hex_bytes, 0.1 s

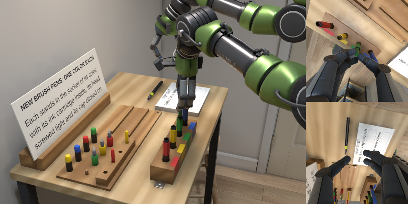R 55 446 1157, 0 100 -1, 100 0 -8, 30, tips 0 -24 145, 12 23 147, -12 23 146. L 83 450 832, -3 100 -8, -15 7 99, 0, tips 0 9 145, 12 -10 147, -12 -3 145. Base. Camera 585, 0 47 88, 100 -1 0

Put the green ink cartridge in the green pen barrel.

800800800800800800C2880080080080080080080080080080480383C800800800FFB800800800800800800800800800800800800
